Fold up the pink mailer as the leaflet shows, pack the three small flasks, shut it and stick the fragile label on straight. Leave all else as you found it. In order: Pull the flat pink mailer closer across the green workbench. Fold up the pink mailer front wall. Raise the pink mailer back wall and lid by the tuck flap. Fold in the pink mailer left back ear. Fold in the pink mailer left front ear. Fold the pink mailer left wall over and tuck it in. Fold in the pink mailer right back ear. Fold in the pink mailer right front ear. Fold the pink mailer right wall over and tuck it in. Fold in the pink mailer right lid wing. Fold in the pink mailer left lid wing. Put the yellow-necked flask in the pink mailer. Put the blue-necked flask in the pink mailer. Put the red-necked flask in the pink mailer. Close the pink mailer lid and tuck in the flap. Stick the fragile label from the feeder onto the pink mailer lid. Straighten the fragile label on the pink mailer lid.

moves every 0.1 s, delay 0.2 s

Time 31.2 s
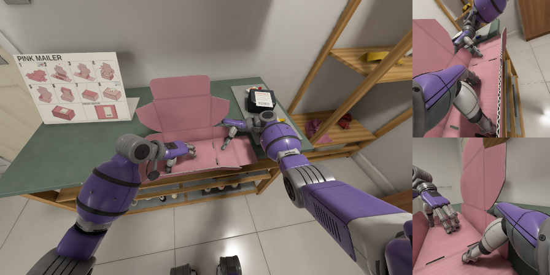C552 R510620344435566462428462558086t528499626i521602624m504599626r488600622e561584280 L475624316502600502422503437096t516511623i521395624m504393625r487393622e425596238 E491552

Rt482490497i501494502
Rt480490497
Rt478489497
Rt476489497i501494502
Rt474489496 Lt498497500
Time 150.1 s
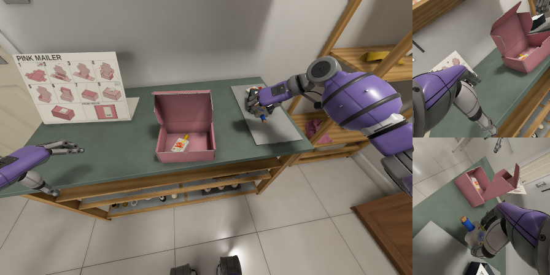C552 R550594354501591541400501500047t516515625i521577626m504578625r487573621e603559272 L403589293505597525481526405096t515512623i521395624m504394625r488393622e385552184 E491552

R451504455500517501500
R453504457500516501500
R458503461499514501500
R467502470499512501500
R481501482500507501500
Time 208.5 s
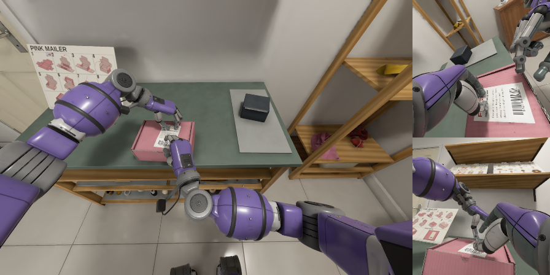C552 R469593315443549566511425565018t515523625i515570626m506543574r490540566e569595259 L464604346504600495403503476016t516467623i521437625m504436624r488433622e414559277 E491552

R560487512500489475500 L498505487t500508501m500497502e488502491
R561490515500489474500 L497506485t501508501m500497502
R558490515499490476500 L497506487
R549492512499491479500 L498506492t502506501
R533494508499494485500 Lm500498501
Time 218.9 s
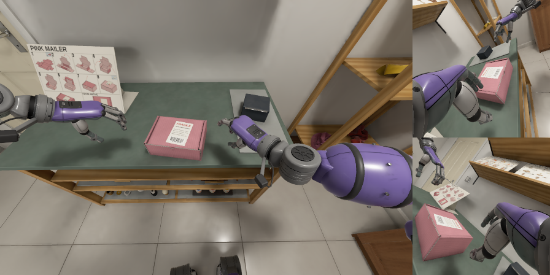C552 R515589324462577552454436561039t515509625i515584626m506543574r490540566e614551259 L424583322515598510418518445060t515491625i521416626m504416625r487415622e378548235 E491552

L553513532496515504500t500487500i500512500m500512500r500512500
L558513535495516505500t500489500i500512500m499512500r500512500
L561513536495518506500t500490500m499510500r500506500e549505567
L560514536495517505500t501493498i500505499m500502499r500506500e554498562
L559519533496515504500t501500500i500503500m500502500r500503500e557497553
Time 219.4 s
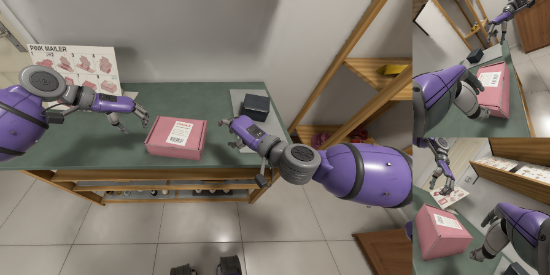C552 R515589324462577552454436561039t515509625i515584626m506543574r490540566e614551259 L446588334510600500407509464033t515477625i521429626m504429625r487429622e396556264 E491552

L555525528497511504500t500498500i500502500r500503500
L543527519499506503500t501487497i500508498m500505499
L529526511501502501500t500499500i500501500m500502500
L514522503t500496499i500503499m500502499
L504516497t499506502i500497501m500499501
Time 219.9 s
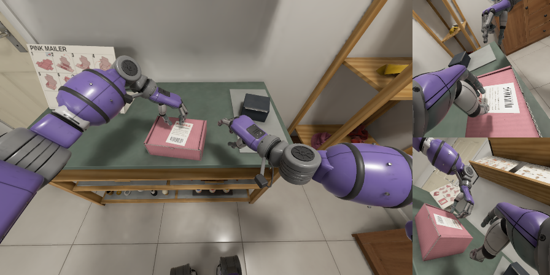C552 R515589324462577552454436561039t515509625i515584626m506543574r490540566e614551259 L472599347502600493401501483016t516467623i521437624m504434625r487433622e421556282 E491552

L497508489
L494505483t500504501
L493505478t501504500m500498501
L493505477t501504500m500498501
R500500500 L493505477t501504501m500497502
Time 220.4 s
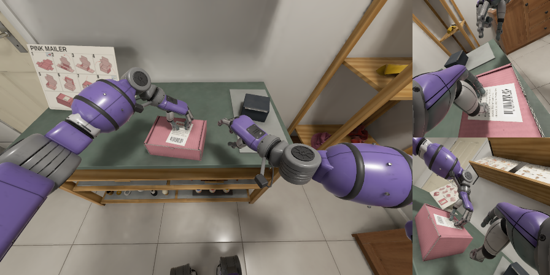C552 R515589324462577552454436561039t515509625i515584626m506543574r490540566e614551259 L474604344503600495401502483021t514470624i521434625m504435624r487433622e417560278 E491552

L493504477
L494501478498500500500m501497502
L492496481t501505500i500496500m501494501r500497500
L485482488499498499500t500509500i500491500m501488501r500491500e480492489
L474468494501495498500t500512500i500486500m500485500r500489500
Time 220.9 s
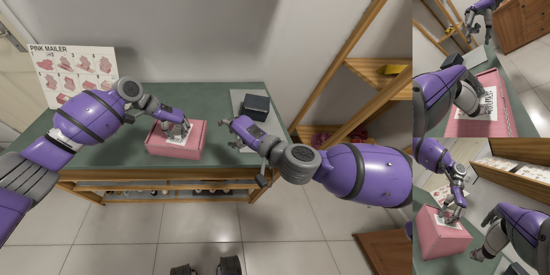C552 R515589324462577552454436561039t515509625i515584626m506543574r490540566e614551259 L471604333503600494401502483026t515475625i521434625m504433626r487433622e408562271 E491552

L456466497503491496500t500513500i500486500m500488499r500488500
L441474498504488495500r500490500
L433479498505487494500
L433480499505487494500m499500500
L439482499504488495500e475486468
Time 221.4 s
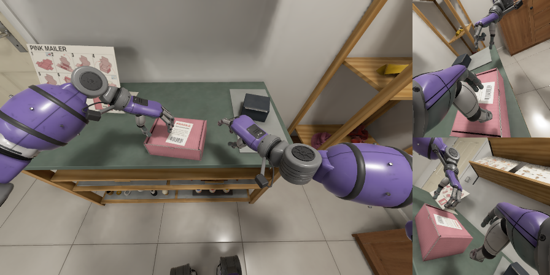C552 R515588324462577552454436561039t515509625i515584626m506543574r490540566e614551259 L451590331509600500405508470059t515490625i521416625m505416625r487417622e393556258 E491552

L451485499503490496500
L472491499502494498500
hold
hold
hold
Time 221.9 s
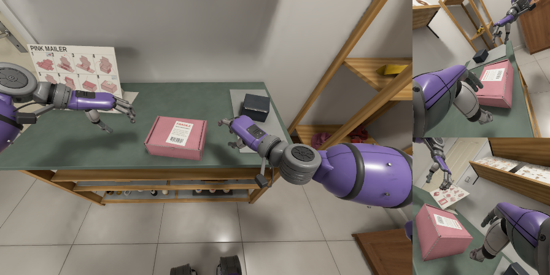C552 R515589324462577552454436561039t515509625i515584626m506543574r490540566e614551259 L428583331516598508412518455060t515491625i521416625m504416625r487415622e384552248 E491552

hold
hold
hold
hold
hold
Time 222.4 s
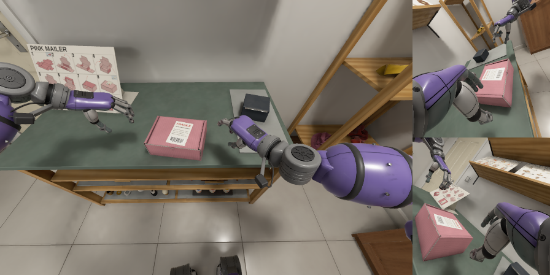C552 R515589324462577552454436561039t515509625i515584626m506543574r490540566e614551259 L428583331515599508412517455060t515491625i521416625m504416625r487415622e384552248 E491552

hold
hold
hold
hold
hold
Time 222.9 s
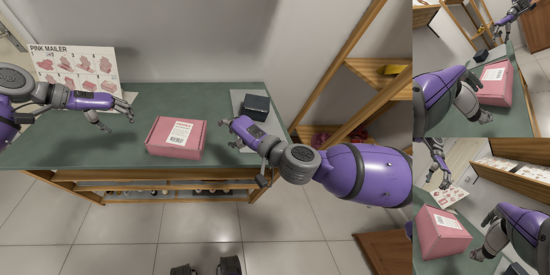C552 R515589324462577552454436561039t515509625i515584626m506543574r490540566e614551259 L428583331515599508412517455060t515491625i521416625m504416625r487415622e384552248 E491552

done
